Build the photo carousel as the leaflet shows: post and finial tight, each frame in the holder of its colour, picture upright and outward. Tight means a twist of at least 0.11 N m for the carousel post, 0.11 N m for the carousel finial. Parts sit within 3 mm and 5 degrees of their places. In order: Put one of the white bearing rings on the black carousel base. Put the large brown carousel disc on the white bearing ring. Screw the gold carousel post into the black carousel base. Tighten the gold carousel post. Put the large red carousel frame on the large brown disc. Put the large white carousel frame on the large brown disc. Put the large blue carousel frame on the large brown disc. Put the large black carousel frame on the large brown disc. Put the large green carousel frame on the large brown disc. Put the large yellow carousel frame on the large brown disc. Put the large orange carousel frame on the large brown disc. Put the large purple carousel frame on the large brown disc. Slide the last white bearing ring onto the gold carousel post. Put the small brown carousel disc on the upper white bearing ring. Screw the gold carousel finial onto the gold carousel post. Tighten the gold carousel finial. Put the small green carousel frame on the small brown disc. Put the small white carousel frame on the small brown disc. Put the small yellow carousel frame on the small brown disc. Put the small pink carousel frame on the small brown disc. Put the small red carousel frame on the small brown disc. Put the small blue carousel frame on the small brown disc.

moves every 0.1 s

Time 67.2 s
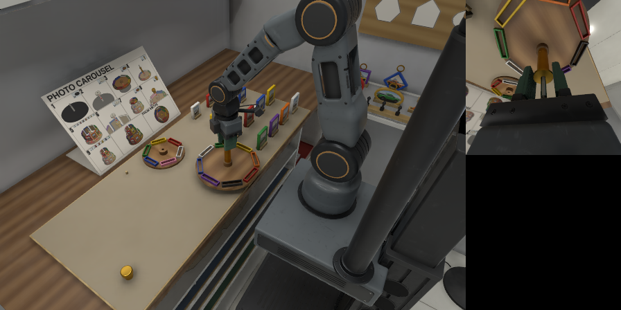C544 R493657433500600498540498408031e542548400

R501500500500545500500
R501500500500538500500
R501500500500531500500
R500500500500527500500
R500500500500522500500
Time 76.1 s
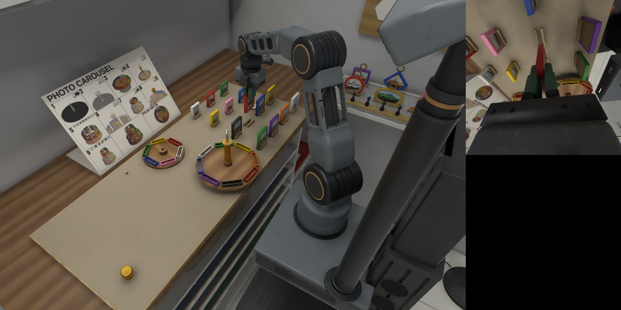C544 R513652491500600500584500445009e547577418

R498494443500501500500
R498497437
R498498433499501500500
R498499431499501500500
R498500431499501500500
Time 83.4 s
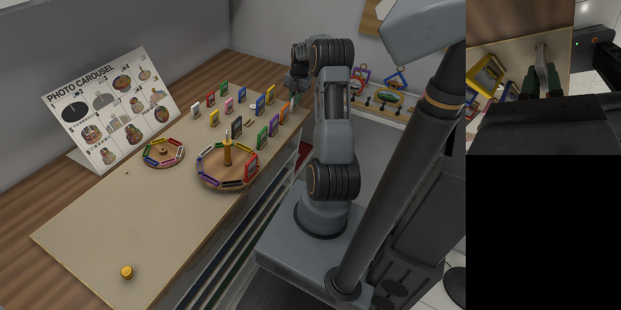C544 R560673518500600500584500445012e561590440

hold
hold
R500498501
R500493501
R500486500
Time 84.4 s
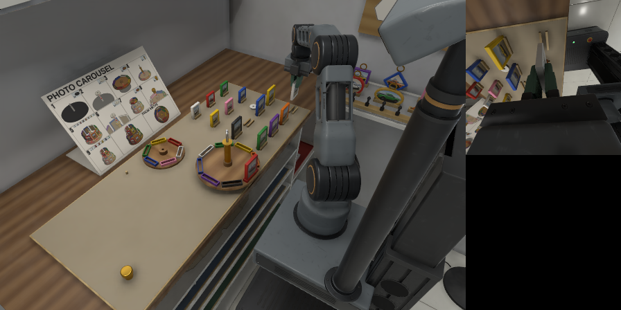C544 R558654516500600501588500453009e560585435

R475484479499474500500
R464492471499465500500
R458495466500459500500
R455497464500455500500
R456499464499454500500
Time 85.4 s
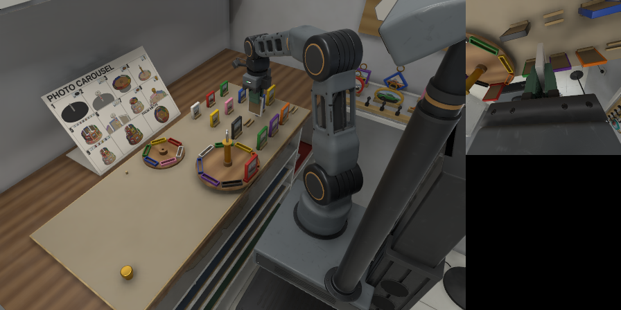C544 R515650481501600500551500586009e551573410

R455500464500455500500
R455501463500454501500
R455503463500454500500
R455505464499454500500
R454506464499454500500
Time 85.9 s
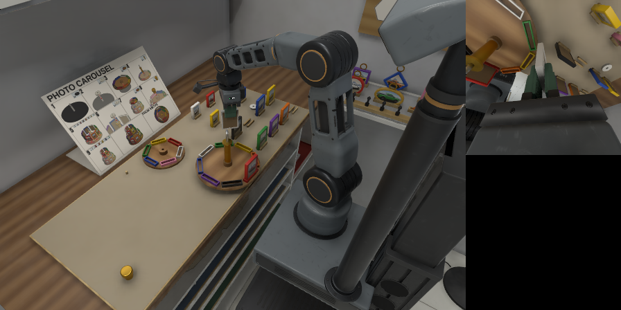C544 R492652461501600500471500596009e547572404

R455507464499455501500
R458508467500458501500
R465513472500465501500
R473518479500474501500
R484519488500485501500
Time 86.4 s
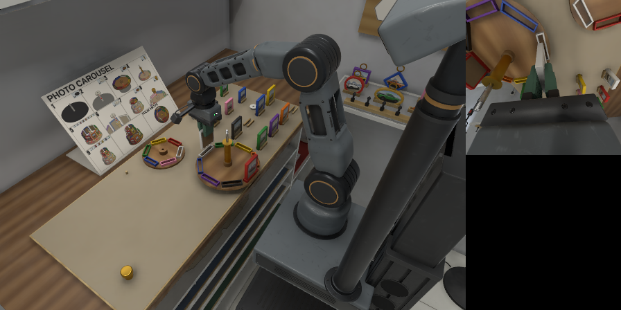C544 R475658447500600500421500561009e539574403

R493517495500493500500
R498510499
R500504500
hold
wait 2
R501501501
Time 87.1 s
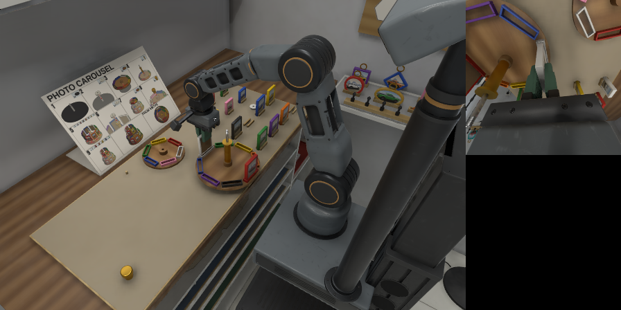C544 R474662446500600500419500558009e537575403

R502501502
R502503501
R501505500
R500506500
R500506500
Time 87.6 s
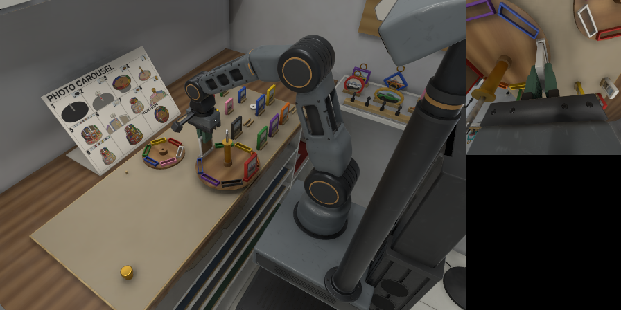C544 R474663446500600500419500558009e536575404

R500506500
R500504500
R500502500
hold
hold
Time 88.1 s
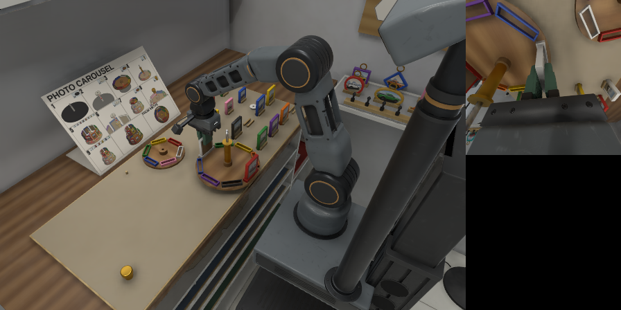C544 R475665446500600500419500558009e536576404

R500500500500500500518
hold
hold
hold
hold
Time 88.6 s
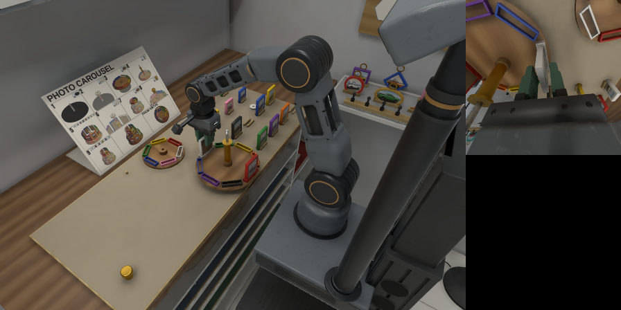C544 R475665446500600500419500558027e536576404

hold
hold
R500495500
R500488500
R502478502
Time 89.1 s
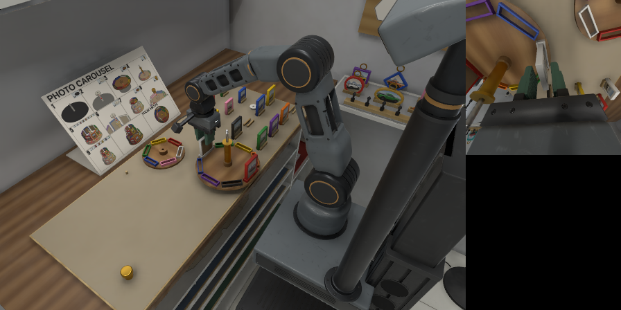C544 R475663446500600500419500558027e537575404

R504472506
R510476514
R517486523
R526495534499499500500
R533501544
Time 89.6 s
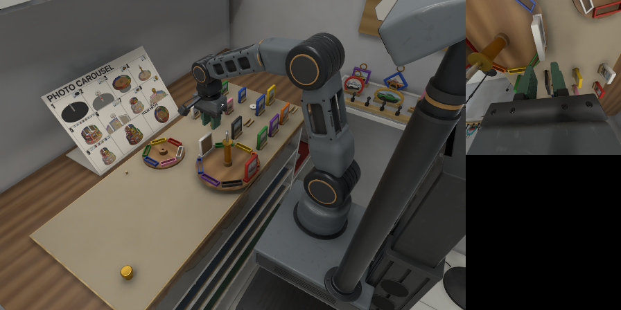C544 R481654456500600500418500558027e541574404

R537504550500499500500
R538505551
R540504551501499500500
R540505552
R540505552501499499500
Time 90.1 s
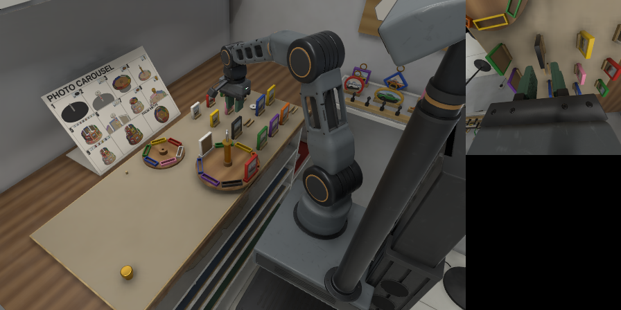C544 R501656482499600499417500556027e543577415

R539505552501499499500
R539505551
R539505551500499500500
R534508545
R527511536501499500500
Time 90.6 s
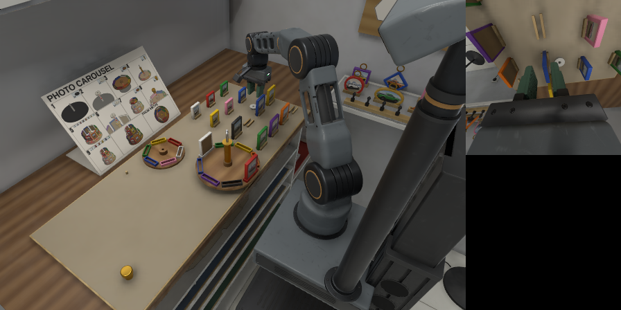C544 R520658508499600499417500555027e546585432

R517514524
R509517512
R503513504
R501506501
hold
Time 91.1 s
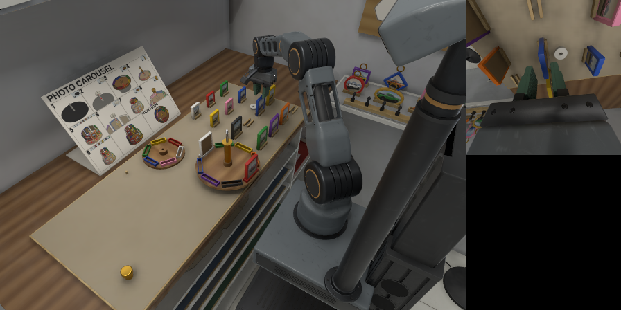C544 R525664515500600500416500555027e547589437

hold
R499505501
R500510501
R500515501500501499500
R500517500
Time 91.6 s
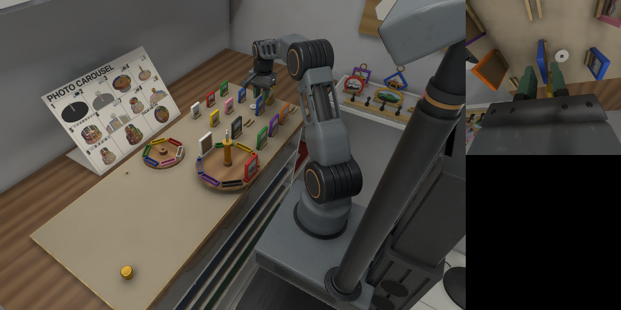C544 R525669515500600500417500555027e547590438

R500515500
R500512500500500500473
R500506500
hold
hold
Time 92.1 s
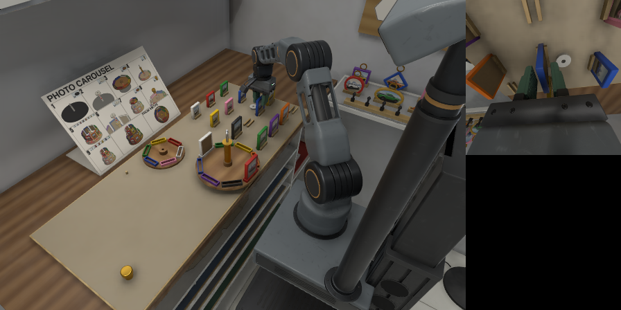C544 R525673515500600500417500555023e546592440

hold
hold
hold
hold
R500498500
R500493500
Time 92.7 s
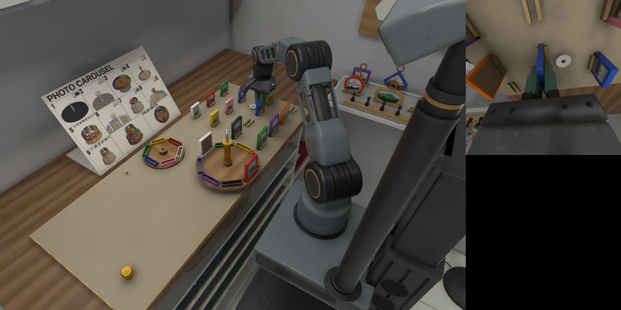C544 R525673515500600500417500555009e546592440

R500486499
R497477495500504500500
R492471488500510500500
R483470476500520500500
R476473464499529500500
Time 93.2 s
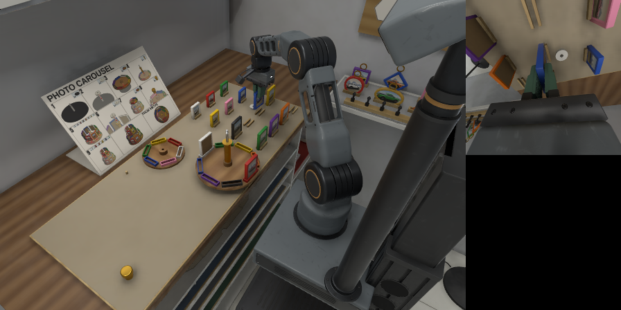C544 R522661510500600501426500567009e546586433

R470474455499535500500
R468475451500539500500
R467478449500541500500
R466482449499542501500
R466486448499542501500
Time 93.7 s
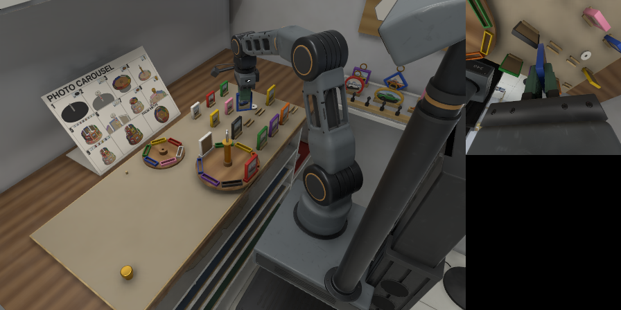C544 R506649485500600501486499599009e546576414

R466488448499542500500
R465489446499543500500
R465490447499542500500
R465490447499543501500
R464490446499543501500
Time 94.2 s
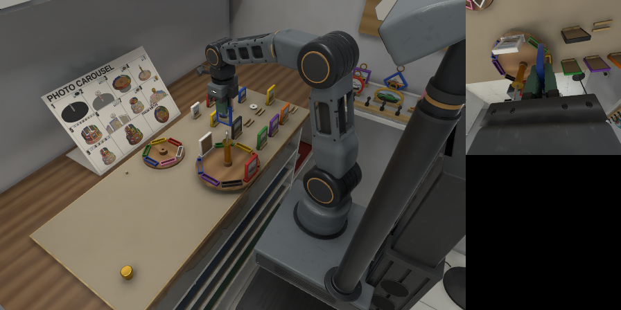C544 R488644457500600501559499581009e547572401

R465491447499542500500
R466493449499541500500
R471497456499536501500
R476503464499529501500
R483516475499520500500
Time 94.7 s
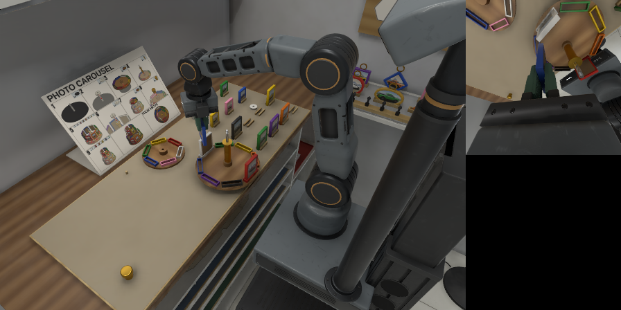C544 R473641433500600500596500527009e546571395

R490528486499512500500
R496538494
R499540498500502500500
R500534500
R501523500
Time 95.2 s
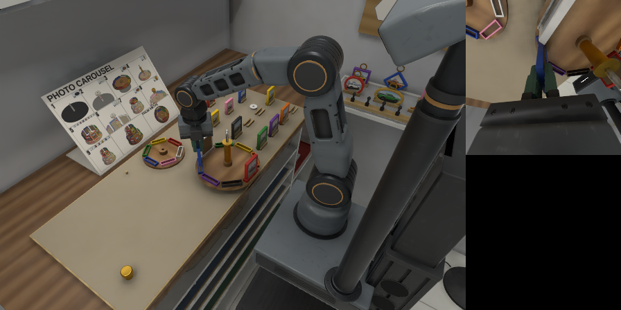C544 R470659429501600500599499516009e539573397

R501510500
R500503500
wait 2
R500500500
hold
R499502500
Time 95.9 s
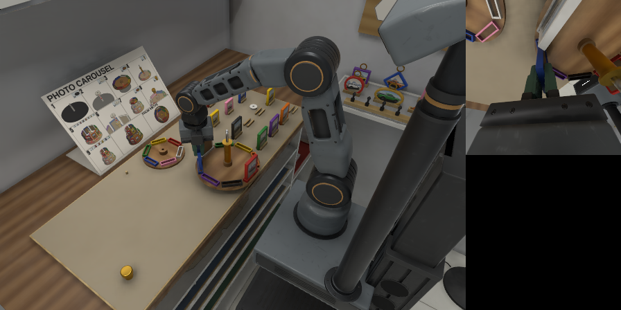C544 R471662429500600500599500516009e538574398

R499504500
R499505500
R500505500
R500505500
R500506500
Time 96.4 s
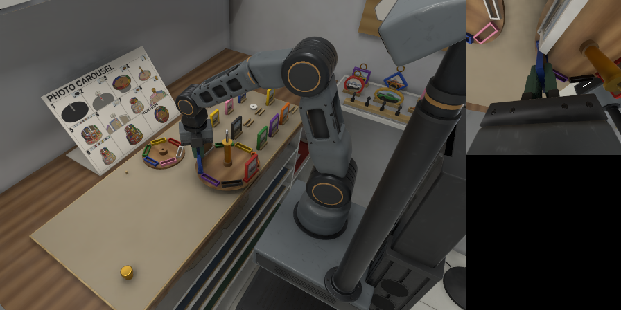C544 R470664429500600500599500516009e537574398

R500506500
hold
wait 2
R500500500500500500518
hold
hold
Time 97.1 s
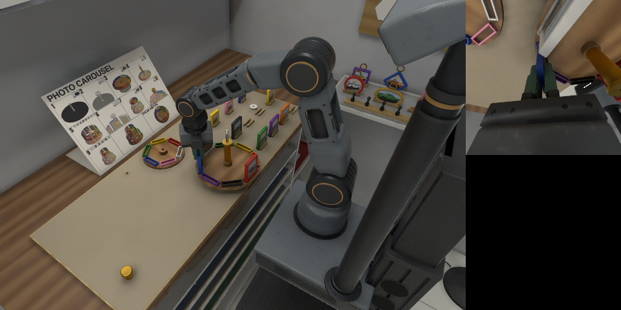C544 R470666429500600500599500516009e536574398

hold
hold
hold
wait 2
R500496500
R500489500
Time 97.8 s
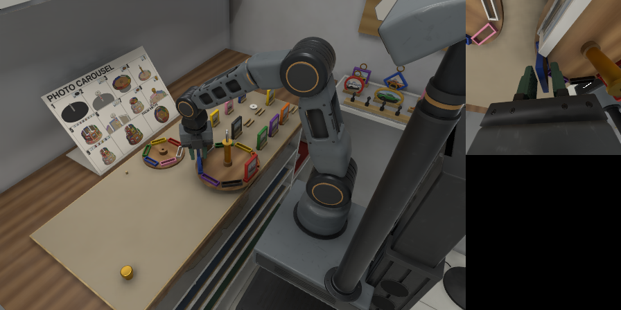C544 R470665429500600500599500516027e537574398

R501481502
R503474505500501500500
R508475512500505500500
R515484522500510500500
R522493535500515500500
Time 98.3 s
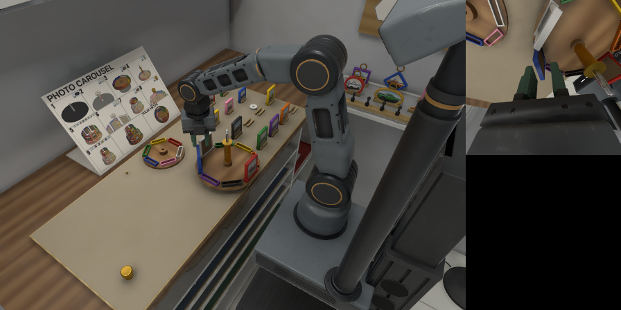C544 R473654434500600500600500509027e542572397

R528501545500520500500
R533505551500522500500
R535506554500523500500
R535506553501523500500
R535507553501524499500
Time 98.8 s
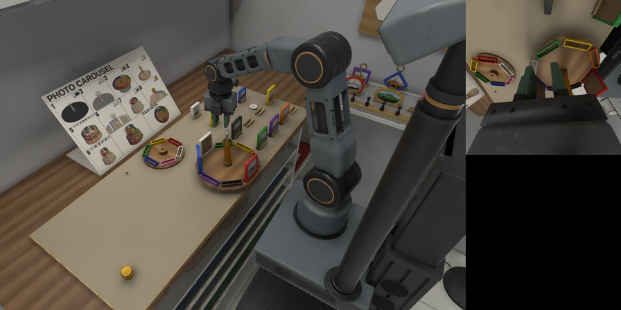C544 R490656460499600499596500471027e544573405

R531509548500521499500
R526512541500518499500
R518515528501512500500
R510517514501506500500
R504515505501503500500
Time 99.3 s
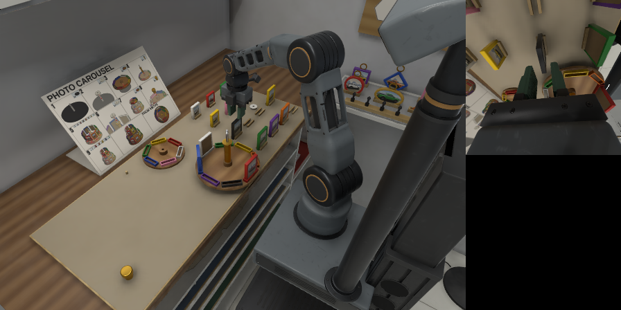C544 R501662478500600499584500446027e543577415

hold
hold
hold
R499505501
R498510502
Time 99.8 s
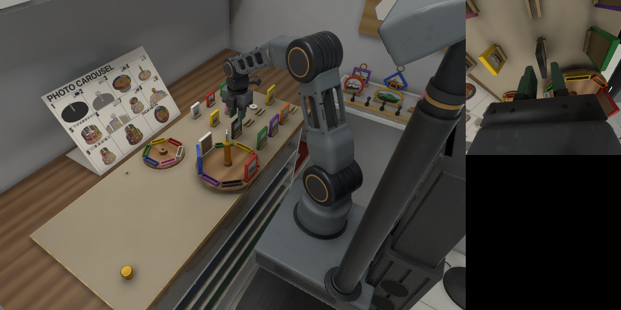C544 R501665478500600500584500445027e543577415

R498515502
R499517501
R500516500
R500512500500500500473
hold
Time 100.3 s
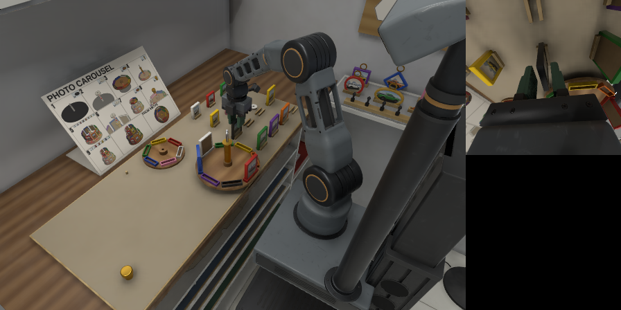C544 R500672479500600500584500445027e540579419

hold
R500500500
hold
hold
hold
hold
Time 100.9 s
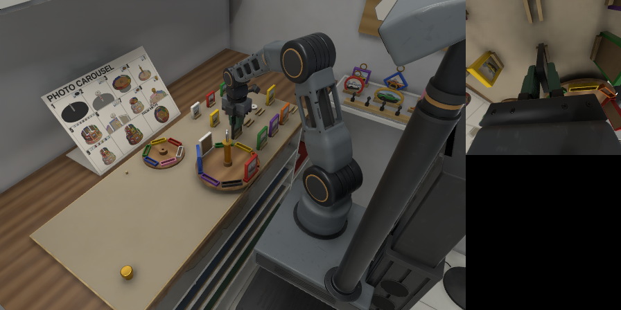C544 R500673479500600500584500445012e540579419

hold
hold
R500499500
R500493500
R500485499
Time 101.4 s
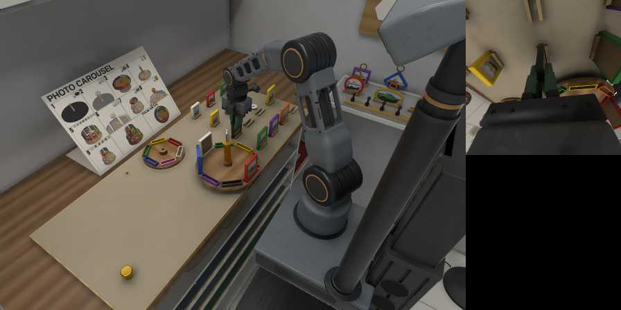C544 R501671479500600500584500445009e541579418

R499474495500502500500
R499466489500504500500
R498459476500508500500
R497455464499512500500
R496452456499515500500
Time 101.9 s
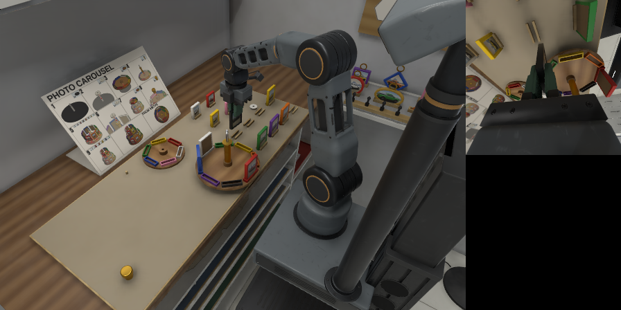C544 R500651467500600500575501434009e547573406

R497454455499516499500
R497454455499516499500
R496454453499516500500
R496459452499516500500
R496468451499517500500
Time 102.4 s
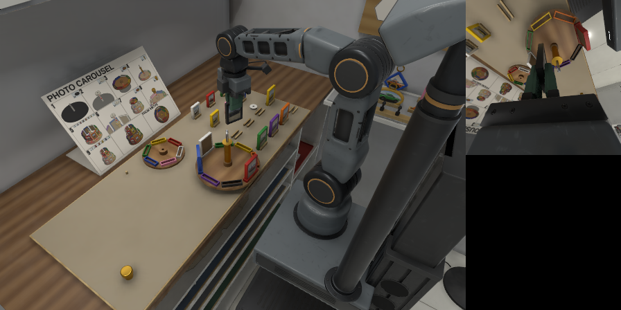C544 R499629443500600500553500415009e560569389

R496485451499517500500
R496503451499517500500
R496523452499517500500
R496537452500517500500
R497546457500515500500
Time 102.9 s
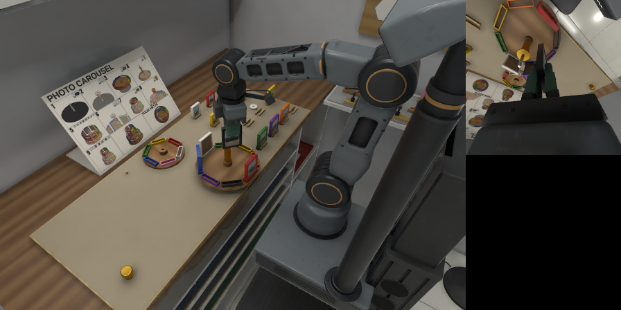C544 R497637418500600501526501403009e571570382

R498550465499512500500
R499550479499508500500
R500547491
R500537497
R500524499
